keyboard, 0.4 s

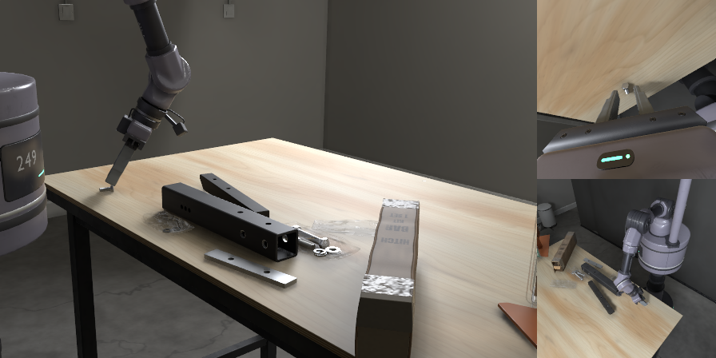R -345 398 1424, -50 86 -6, 11 -1 -99, 32. Camera 433, 0 27 96, 100 -1 0

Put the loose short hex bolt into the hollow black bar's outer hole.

> a3 f15 q1
